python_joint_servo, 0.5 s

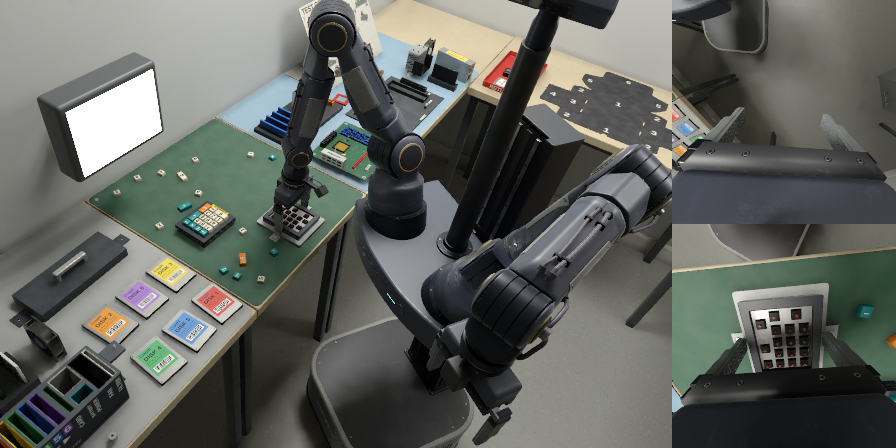R joints -4 29 -34 137 -16 10 48, 276 -303 32, 0 0 -100, 84 54 0, 110. L joints 16 -5 -3 92 -19 87 -19, 327 412 358, 0 0 -100, 0 100 0, 110. Torso joints 550. Base. Camera 708 623 1054, -37 -60 -71, -90 42 11
right.servo_j([-0.072, 0.502, -0.593, 2.394, -0.272, 0.171, 0.830])
right.gripper.move(0.110)
left.servo_j([0.279, -0.088, -0.057, 1.600, -0.335, 1.514, -0.336])
left.gripper.move(0.110)
torso.move(0.550)
base.move(0.000, 0.000, 0.000)

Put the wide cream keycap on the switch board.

right.servo_j([-0.068, 0.362, -0.587, 2.298, -0.308, 0.389, 0.703])
right.gripper.move(0.070)
